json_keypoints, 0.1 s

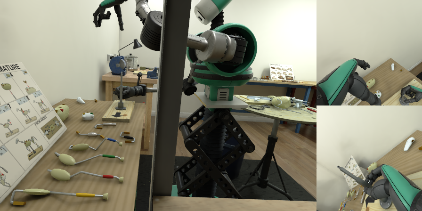R 471 -77 958, 0 100 0, 100 0 1, 8, tips 16 35 125, 23 58 125, 6 58 125, -10 43 56, -22 42 51. L 518 12 1284, 5 -22 -97, -99 14 -9, 96, tips 15 10 124, 24 -100 125, 6 -103 125, -10 -40 66, -22 -39 60. Base. Camera 318 995 1190, -5 -96 -26, -100 3 7
{"right": {"points": [471.3, -196.5, 957.3, 457.2, -76.5, 957.6, 485.2, -76.5, 957.8], "thumb": [15.6, 35.3, 124.7], "index": [23.4, 58.4, 125.2], "middle": [6.3, 58.3, 124.8], "ring": [-9.9, 42.6, 55.9], "little": [-21.8, 41.8, 51.1]}, "left": {"points": [512.1, 38.8, 1400.9, 461.2, 20.1, 1279.2, 575.6, 3.8, 1289.1], "thumb": [15.2, 9.7, 123.7], "index": [23.8, -100.2, 125.4], "middle": [5.9, -103.2, 125.3], "ring": [-10.0, -40.2, 66.2], "little": [-21.6, -39.1, 59.6]}, "base": [0.0, 0.0, 0.000]}

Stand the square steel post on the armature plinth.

{"right": {"points": [471.0, -196.0, 956.4, 456.3, -76.0, 956.2, 485.7, -76.0, 956.6], "thumb": [15.6, 33.7, 124.7], "index": [23.5, 59.4, 125.3], "middle": [6.4, 59.3, 124.8], "ring": [-10.0, 42.5, 56.0], "little": [-21.1, 41.0, 51.6]}, "left": {"points": [524.1, 43.4, 1378.0, 482.8, 24.4, 1256.5, 580.0, 12.2, 1265.2], "thumb": [15.1, 0.9, 124.1], "index": [23.8, -91.4, 125.3], "middle": [5.9, -94.2, 125.3], "ring": [-10.1, -40.3, 67.1], "little": [-21.4, -39.1, 59.5]}, "base": [0.1, 0.0, 0.000]}
